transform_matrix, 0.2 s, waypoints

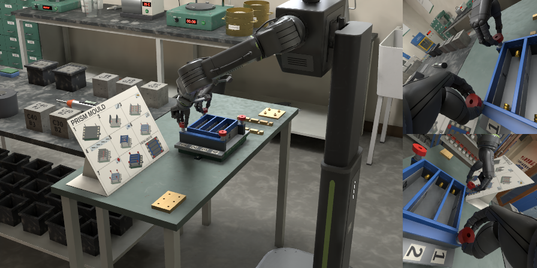R 523 -90 919, -1 -2 -100, 35 94 -2, 21, tips 8 24 104, 21 57 105, 5 58 105, -8 34 53, -17 33 48. L 523 91 919, 0 1 -100, -82 58 1, 22, tips 16 -22 104, 19 -57 105, 5 -57 104, -8 -34 52, -18 -33 47. Base. Camera -555 1891 1815, 44 -80 -41, -88 -48 -1
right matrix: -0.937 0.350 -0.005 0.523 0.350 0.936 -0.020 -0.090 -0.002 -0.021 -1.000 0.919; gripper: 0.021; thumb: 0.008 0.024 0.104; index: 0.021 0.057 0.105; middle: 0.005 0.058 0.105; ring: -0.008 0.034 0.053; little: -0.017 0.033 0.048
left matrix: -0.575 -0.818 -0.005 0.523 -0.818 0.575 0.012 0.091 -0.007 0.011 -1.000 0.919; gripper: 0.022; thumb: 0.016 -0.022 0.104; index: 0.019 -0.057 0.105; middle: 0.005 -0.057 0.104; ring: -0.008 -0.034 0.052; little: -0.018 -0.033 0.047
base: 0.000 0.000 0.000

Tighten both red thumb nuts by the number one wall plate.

right matrix: -0.743 0.669 0.000 0.524 0.669 0.743 -0.004 -0.089 -0.002 -0.003 -1.000 0.920; gripper: 0.006; thumb: 0.019 0.057 0.088; index: 0.018 0.039 0.098; middle: 0.005 0.041 0.097; ring: -0.008 0.034 0.051
left matrix: -0.830 -0.557 -0.007 0.523 -0.557 0.830 0.001 0.092 0.005 0.005 -1.000 0.919; gripper: 0.007; thumb: 0.016 -0.055 0.089; index: 0.017 -0.036 0.098; middle: 0.004 -0.040 0.097; ring: -0.008 -0.034 0.050; little: -0.017 -0.033 0.045
base: 0.000 0.000 -0.001
